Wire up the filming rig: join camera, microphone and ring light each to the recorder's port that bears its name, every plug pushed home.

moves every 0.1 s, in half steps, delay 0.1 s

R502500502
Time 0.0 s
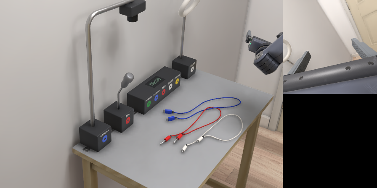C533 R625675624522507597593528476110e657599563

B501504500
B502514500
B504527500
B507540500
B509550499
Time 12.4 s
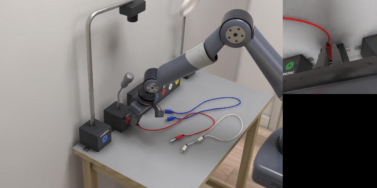C533 R497741570473594520440500420012e573628541

R479498516
R479498516503500505500
hold
R481498513
hold
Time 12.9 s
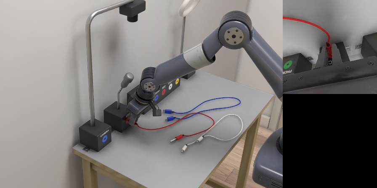C533 R496740571474594520440501420012e572629541

hold
hold
R480498515
R478498518505500507500
R479498516
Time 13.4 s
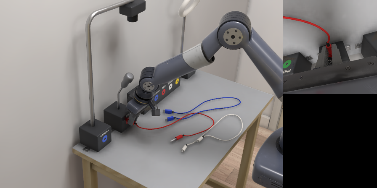C533 R495741572474594521440501420012e572630542

hold
hold
R493496505501498506500
R504496498500498503500
R505496497
R505496497500500500500
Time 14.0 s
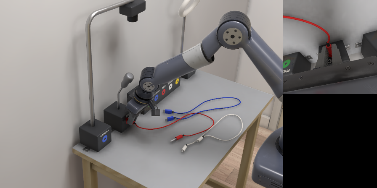C533 R495741572473594521440500420012e572629541

hold
hold
R503498500
hold
hold
hold
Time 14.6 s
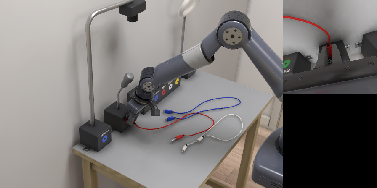C533 R495741572473594521440501420012e572629541

R503498500
hold
hold
hold
R503498500500500500516
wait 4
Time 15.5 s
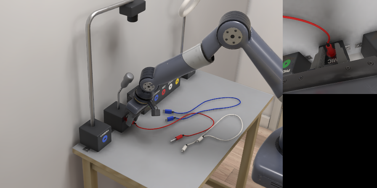C533 R495741572473594521440501420028e572629541

R504494498
R508486496
R517476496500496500500
R524470499500490500500
R535468508499480502500
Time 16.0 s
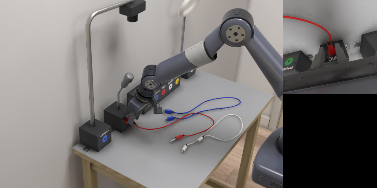C533 R498736571473594520443501418028e576625541

R547470515498468499490
R561478524498458499500
R567486529498450499500
R570492531500448497500
R570498531500446497500
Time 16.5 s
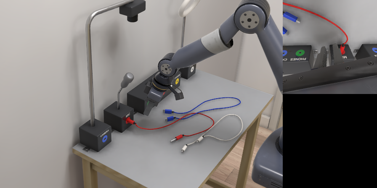C533 R513731578468595507479500402018e587617547

R570504531500444497500
R570510531500446497500
R564512529501450496500
R558514527501454496500
R546514520501464498500
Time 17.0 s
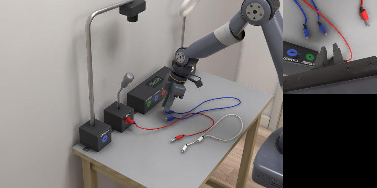C533 R531734586471596492526500404018e594616556

R531510513500476500500
R518504507500488500500
hold
hold
hold
